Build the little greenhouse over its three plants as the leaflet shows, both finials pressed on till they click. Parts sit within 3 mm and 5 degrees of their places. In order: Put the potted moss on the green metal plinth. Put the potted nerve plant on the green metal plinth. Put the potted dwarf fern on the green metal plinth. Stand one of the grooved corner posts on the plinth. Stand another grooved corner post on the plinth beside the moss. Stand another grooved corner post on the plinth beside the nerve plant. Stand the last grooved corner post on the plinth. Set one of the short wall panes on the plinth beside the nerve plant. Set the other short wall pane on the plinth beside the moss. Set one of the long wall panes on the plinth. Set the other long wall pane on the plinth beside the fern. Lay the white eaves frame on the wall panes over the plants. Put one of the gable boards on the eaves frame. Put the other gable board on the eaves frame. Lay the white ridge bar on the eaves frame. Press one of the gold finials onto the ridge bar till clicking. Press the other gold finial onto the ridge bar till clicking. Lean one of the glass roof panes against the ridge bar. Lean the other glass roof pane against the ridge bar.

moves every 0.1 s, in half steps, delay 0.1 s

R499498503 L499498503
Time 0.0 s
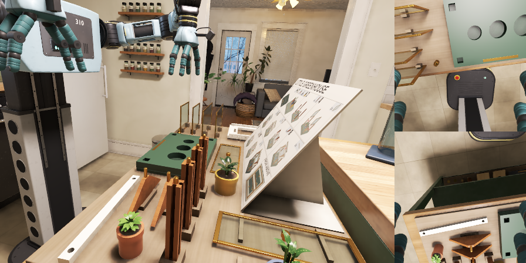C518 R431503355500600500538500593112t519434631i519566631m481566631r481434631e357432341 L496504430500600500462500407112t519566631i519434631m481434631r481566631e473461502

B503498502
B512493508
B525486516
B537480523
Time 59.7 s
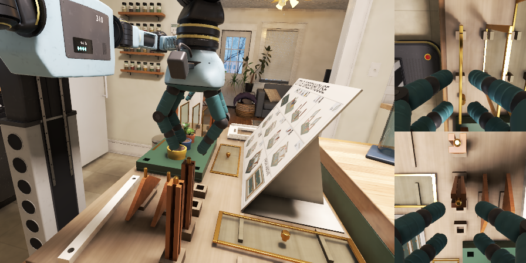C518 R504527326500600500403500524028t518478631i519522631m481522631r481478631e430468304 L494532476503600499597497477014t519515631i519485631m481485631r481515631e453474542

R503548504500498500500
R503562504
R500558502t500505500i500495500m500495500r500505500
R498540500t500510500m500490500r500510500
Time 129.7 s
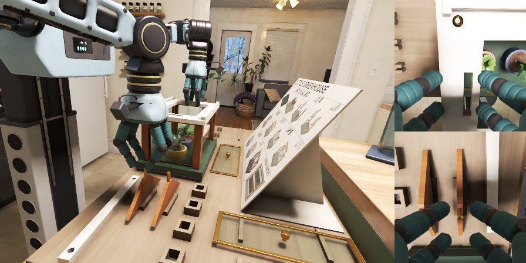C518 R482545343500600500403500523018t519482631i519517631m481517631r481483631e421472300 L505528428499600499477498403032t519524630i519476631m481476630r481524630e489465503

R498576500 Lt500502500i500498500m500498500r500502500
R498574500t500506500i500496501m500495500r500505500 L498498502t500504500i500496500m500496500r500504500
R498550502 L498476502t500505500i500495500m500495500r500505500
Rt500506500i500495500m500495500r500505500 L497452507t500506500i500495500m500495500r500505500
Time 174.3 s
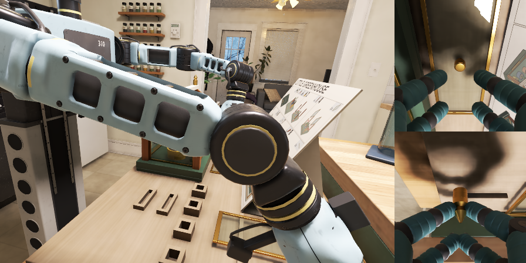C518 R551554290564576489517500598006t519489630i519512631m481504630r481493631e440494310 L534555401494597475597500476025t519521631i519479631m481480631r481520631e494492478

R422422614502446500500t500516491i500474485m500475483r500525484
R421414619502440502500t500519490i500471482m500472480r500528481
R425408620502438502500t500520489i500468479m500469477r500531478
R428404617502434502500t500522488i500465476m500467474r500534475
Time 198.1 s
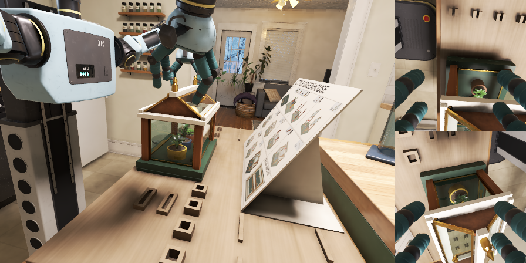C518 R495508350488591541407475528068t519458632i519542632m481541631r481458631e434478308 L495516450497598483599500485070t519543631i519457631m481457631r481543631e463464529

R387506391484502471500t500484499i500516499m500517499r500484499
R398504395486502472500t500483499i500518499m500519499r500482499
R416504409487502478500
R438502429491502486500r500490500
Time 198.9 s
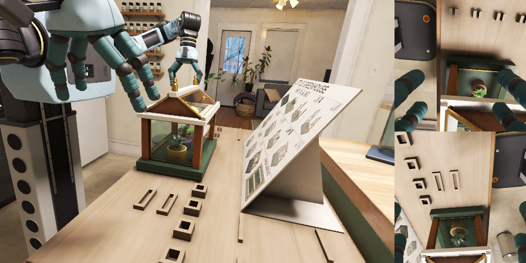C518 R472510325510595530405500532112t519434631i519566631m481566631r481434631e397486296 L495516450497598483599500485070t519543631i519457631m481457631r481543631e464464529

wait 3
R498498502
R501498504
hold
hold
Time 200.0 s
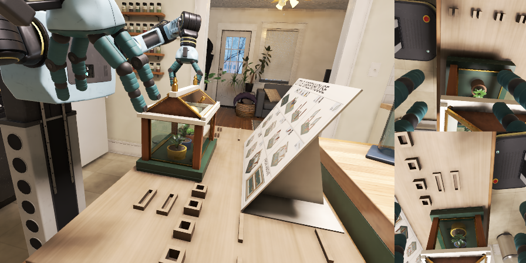C518 R472510325510595529405500532112t519434631i519566631m481566631r481434631e397486296 L495516450497598483599500485070t519543631i519457631m481457631r481543631e464464529

hold
hold
hold
hold
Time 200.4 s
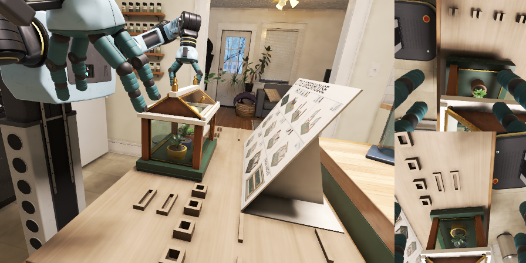C518 R472510325510595529405500532112t519434631i519566631m481566631r481434631e397486296 L495516450497598483599500485070t519543631i519457631m481457631r481543631e464464529

done
